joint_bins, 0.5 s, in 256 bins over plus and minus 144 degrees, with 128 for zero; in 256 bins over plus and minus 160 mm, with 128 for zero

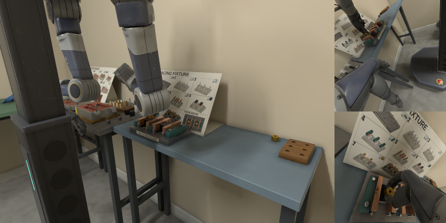R joints -32 15 -38 85 -28 -92 83, 351 77 906, 0 1 -100, 96 -27 0, 18, tips 15 31 124, 24 62 125, 6 66 125, -10 43 56, -22 42 51. L joints 78 -13 30 93 24 -115 -151, 53 322 837, 0 0 -100, -70 71 0, 96, tips 15 12 123, 21 -106 124, 4 -106 125, -13 -107 122, -28 -104 102. Torso joints 735. Base. Camera -251 -640 1203, 68 67 -30, 69 -72 -4

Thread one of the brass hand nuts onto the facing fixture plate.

124 133 130 123 131 121 140 7 128 128 128 128 128 128 128 128 128 128 128 128 128 128 128 128 128 128 128 128 128 128 255 128 128 128 128 128 128 128 128 128 128 128 128 128 128 128 128 128 128 128
